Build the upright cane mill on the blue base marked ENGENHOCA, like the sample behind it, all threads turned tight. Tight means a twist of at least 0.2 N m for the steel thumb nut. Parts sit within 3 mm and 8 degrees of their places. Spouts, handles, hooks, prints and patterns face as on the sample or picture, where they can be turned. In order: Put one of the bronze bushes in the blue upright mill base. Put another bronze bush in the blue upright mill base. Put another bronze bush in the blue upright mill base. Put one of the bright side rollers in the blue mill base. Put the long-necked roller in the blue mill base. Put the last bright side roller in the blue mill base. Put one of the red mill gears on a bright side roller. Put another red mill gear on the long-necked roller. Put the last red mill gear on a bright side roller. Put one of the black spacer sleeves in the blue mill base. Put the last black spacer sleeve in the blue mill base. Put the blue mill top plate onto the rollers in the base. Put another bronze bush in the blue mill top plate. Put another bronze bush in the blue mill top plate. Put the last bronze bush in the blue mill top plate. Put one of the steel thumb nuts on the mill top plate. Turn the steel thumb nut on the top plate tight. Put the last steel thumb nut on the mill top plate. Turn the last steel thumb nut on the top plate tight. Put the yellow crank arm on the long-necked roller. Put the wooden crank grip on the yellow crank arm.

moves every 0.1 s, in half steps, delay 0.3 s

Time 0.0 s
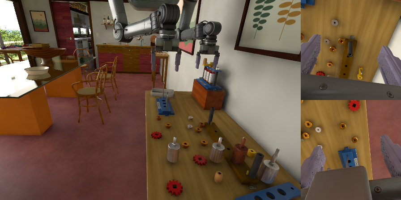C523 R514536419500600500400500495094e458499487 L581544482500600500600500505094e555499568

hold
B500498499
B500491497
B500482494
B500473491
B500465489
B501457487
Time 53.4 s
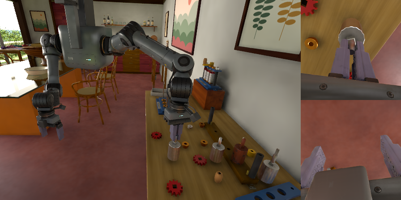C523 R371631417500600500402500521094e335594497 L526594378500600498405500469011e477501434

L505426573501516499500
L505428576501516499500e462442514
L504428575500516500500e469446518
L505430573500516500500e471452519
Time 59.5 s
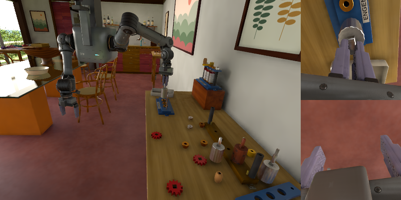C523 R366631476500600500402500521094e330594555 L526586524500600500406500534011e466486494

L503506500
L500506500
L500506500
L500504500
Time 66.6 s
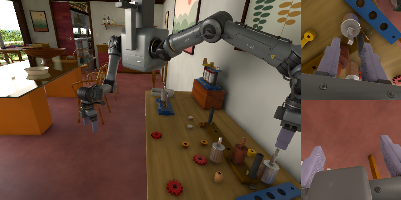C523 R413631442500600500426500567094e421594530 L611581354500600500433500426035e561490417

hold
L500504500
L500524500
L500546500
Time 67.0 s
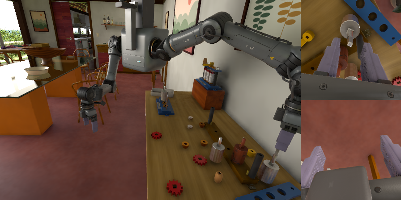C523 R413631442500600500426500567094e421594529 L611581354500600500433500425035e561491417

L499562501
L500566500
L500554500
L500536500
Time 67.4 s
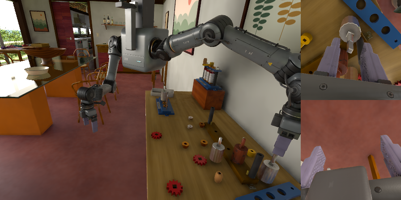C523 R413631442500600500426500567094e421594529 L611588354500600500433500426035e562494416

L500518500
hold
hold
hold
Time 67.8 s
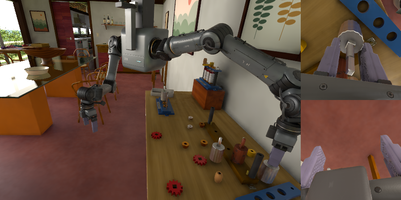C523 R413631442500600500426500567094e421594529 L611599354500600500433500426035e563501414

L500500500500500500465
hold
hold
hold
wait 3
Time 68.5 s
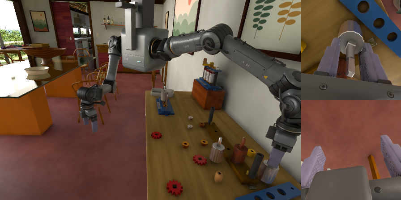C523 R413631442500600500426500567094e421594529 L611599354500600500433500426028e563501414

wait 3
L499478501500502500500
L497454506
L495430514500504500500
L490412529500506500500
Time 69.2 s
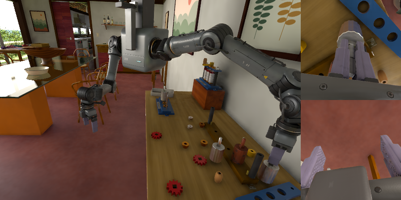C523 R413631442500600500426500567094e421594529 L611599354500600500433500426012e563501414

L486410539500508500500
L483414544501508499500
L485416549501508499500
L485414546500508500500
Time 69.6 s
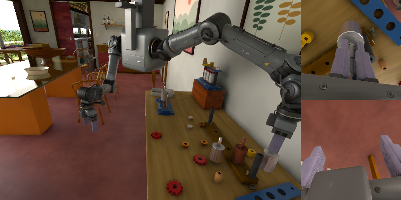C523 R413631442500600500426500567094e421594529 L609586359500600500431499428012e558490415

L486416544500510500500
L486422544500510500500
L487440537
L490460529501504499500
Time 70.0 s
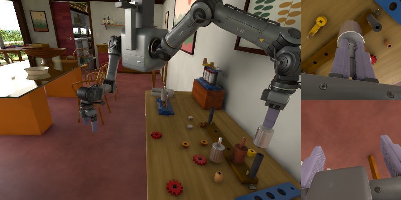C523 R413631442500600500426500567094e421594529 L605568369500600500427500432012e549474419

L495478514501504499500
L500490503
hold
hold
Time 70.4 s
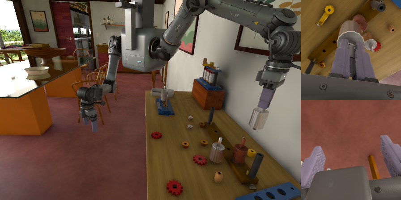C523 R413631442500600500426500567094e421594529 L602555377500600500423500436012e541465424

B500499500
B499496500
B497489500
B494481500
B492473500
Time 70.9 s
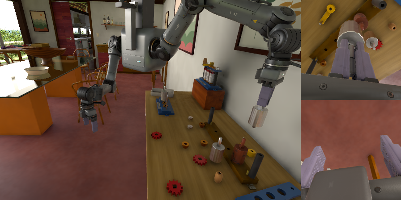C523 R413631442500600500426500567094e421594530 L602555378500600500423500436012e541465424

B490466501
B488459501
B487453500
B486448500
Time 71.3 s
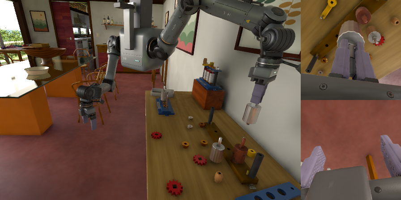C523 R409631449500600500426500567094e416594536 L598554385500600500423500436012e537465431

B484444501
B483440501
B482437501
B481435501
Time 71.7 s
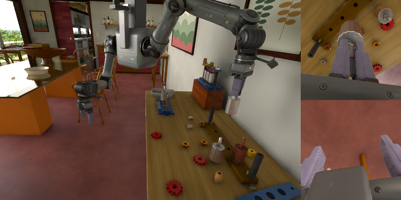C523 R397631467500600500426500567094e405594554 L587554403500600500423500436012e525465449

B481434501
L500496500 B481434500
B481435500
B482437501
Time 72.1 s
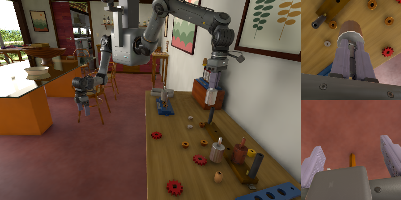C523 R382631491500600500426500567094e390594579 L572555428500600500423500436012e510465474

B483439501
B484442501
B485447501
B486452500
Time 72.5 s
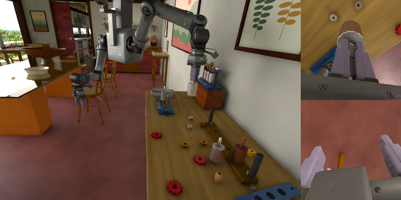C523 R366631517500600500425500567094e374594604 L556555454500600500423500436012e494464500

B487458500
B490465501
B492472501
B494479500
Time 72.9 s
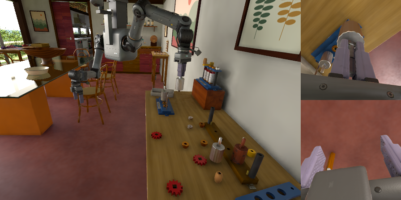C523 R352631539500600500425500566094e360594626 L542555476500600500423500436012e481464521

B496486500
B498493500
hold
hold
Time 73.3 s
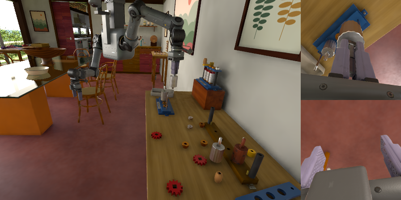C523 R345631550500600500425500566094e353594637 L535555488500600500424500436012e474464533

hold
hold
hold
hold
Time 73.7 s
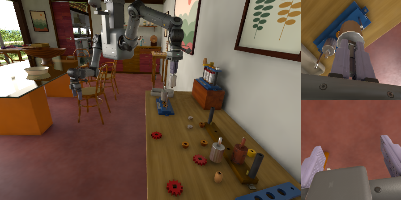C523 R345631551500600500425500566094e352594639 L535555489500600500423500436012e473464534

hold
L495510517500504500500
L487528534500508500500
L480550550500510500500
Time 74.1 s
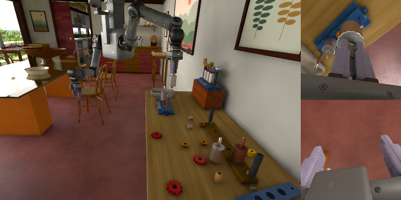C523 R345631551500600500425500566094e352594639 L535555489500600500424500436012e473464534

L479562557501512501500
L478568562501514501500
L479570560500514500500
L485574546501510499500
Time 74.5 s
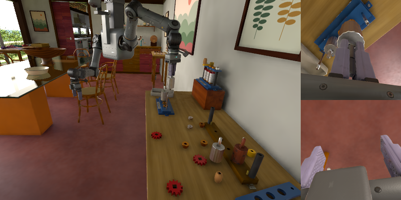C523 R345631551500600500425500566094e352594639 L532562496500600499420500440012e467466532

L491572530503506500500
L496558516
L499538504
L501516499
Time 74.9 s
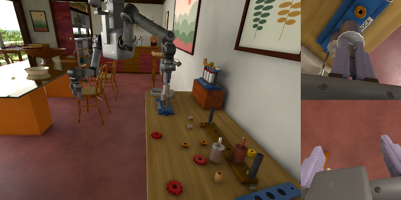C523 R344631551500600500425500566094e352594639 L528579508501600500415500448012e462473526

L501502499
hold
hold
hold
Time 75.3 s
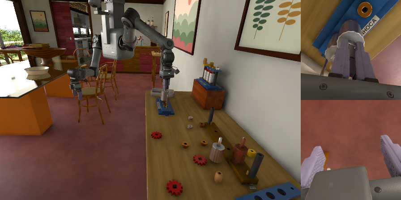C523 R345631551500600500425500566094e352594639 L527589510500600500414500449012e464478523

hold
L500494497
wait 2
L501496499
hold
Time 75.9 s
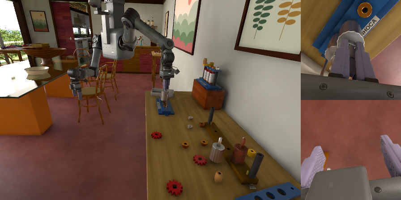C523 R345631551500600500425500566094e352594639 L527589510500600500414500448012e464478523

hold
L501498499
L500502500
L501506501
L500506500
L501506499
L501506499
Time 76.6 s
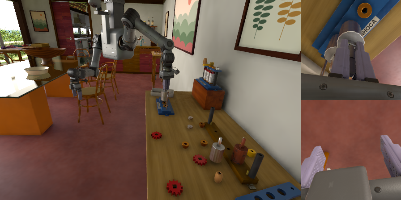C523 R345631551500600500425500566094e352594639 L527590510500600500414500449012e465478523

L501506499
L500506500
L500506500
L501506499
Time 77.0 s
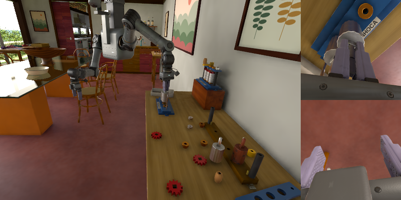C523 R345631551500600500425500566094e352594639 L527592510500600500414500449012e465479522

L501504499
hold
hold
hold
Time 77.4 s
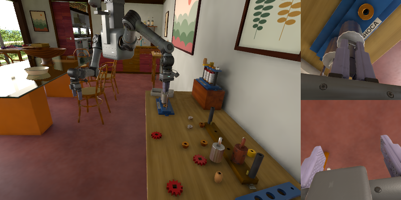C523 R345631551500600500425500566094e352594639 L527594510500600500414500449012e466481522

L501498499499502501512
hold
L500498500500500500500
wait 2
L500500500
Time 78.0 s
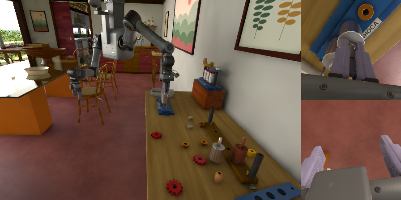C523 R345631551500600500425500566094e352594639 L527594510500600500414500449019e467481522

hold
hold
hold
hold
hold
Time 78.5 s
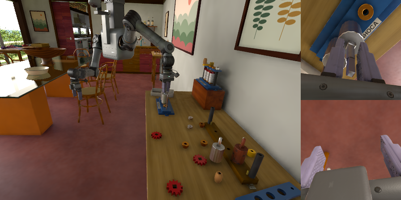C523 R345631551500600500425500566094e352594639 L527594510500600500414500449024e466481522

L499502501
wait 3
L500474500500500500512
L501444499e485466516
L503420494e481454523
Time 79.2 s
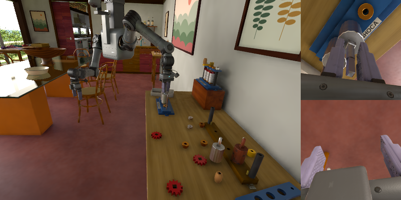C523 R345631551500600500425500566094e352594639 L527594510500600500414500449024e466481522

L505412486e482456525
L520442455500498500500e510478515
L533482430500496500500e540504504
L533504432
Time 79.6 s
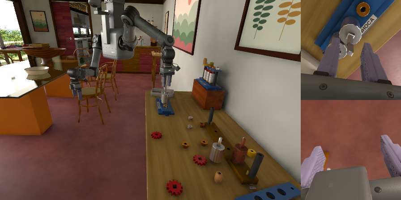C523 R345631551500600500425500566094e352594639 L527581510500600500414500449036e464475525

L525510450500498500500
L512508473
hold
L499500499
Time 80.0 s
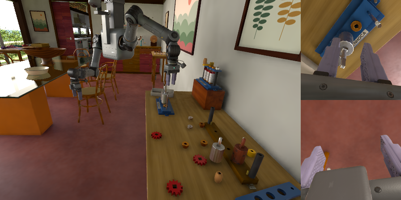C523 R345631551500600500425500566094e352594639 L534577496500600500415500447036e469474526

hold
B500501500
B503505500
B507511500
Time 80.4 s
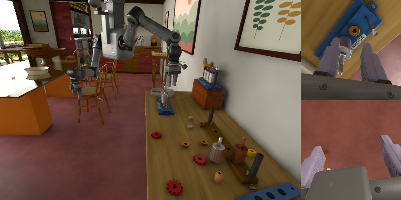C523 R345631551500600500425500566094e352594639 L534577494500600500415500447036e472475526

B512519500
B517528499
B521536499
B525542499
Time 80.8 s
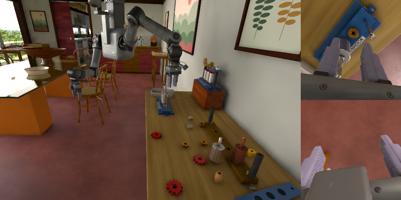C523 R346631548500600500425500566094e353594636 L535578491500600500415500447036e473475524

B528546499
B531551499
B533554499
B534556499
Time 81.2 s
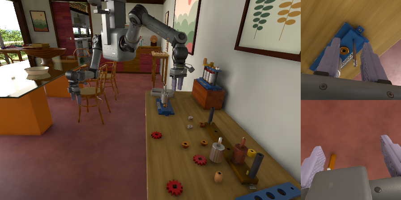C523 R351631529500600500425500567094e358594620 L541577472500600500415500447036e478475507

B534557499
B534557499
B534556499
B532553499
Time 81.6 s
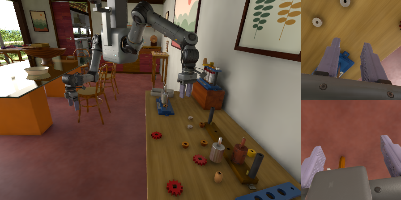C523 R359631502500600500426500567094e366594593 L549577444500600500415500448036e485475480

B529549499
B526544500
B523538500
B520532499
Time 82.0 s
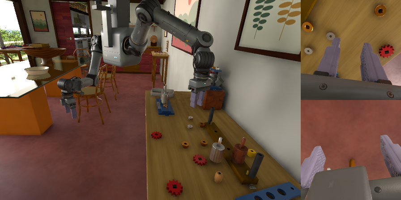C523 R368631474500600500426500567094e375594565 L557577416500600500415500448036e494475452

B515524499
B510517500
B505509500
hold
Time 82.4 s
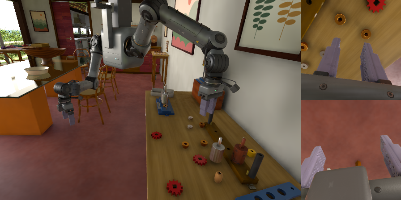C523 R373631456500600500426500567094e381594546 L562577397500600500415500448036e499475432

hold
hold
hold
hold
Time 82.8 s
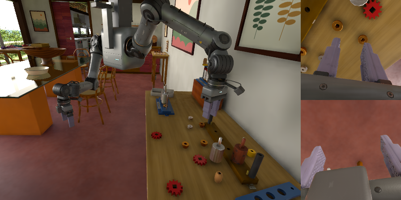C523 R374631453500600500426500567094e382594540 L563577394500600500415500448036e501475427

hold
hold
L508502486
L517506467500498500500
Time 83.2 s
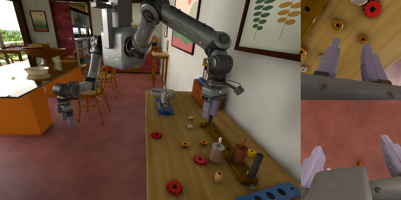C523 R374631453500600500426500567094e382594541 L563577394500600500415500448036e501475427

L527512451
L531520441500498500500
L531532444500496500500
L525540452
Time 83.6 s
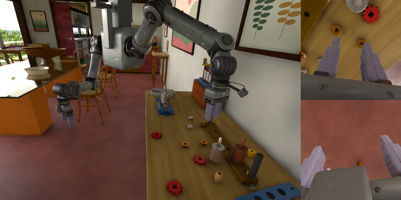C523 R374631453500600500426500567094e382594541 L565578389500600500415500447036e504477427

L516540471
L505534489499500499500
L501520499
L500506500
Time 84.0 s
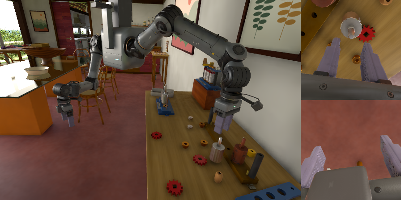C523 R374631453500600500426500567094e382594541 L572586378499600500416500446036e516486426

hold
hold
L500524500
L500546500
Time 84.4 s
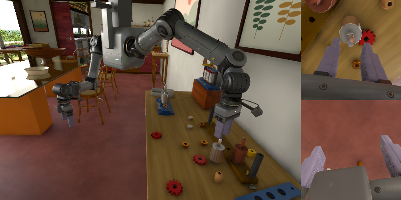C523 R374631453500600500426500567094e382594541 L572589377500600500416500446036e517489425

L500548503
L500536500
L500520500
L500506500
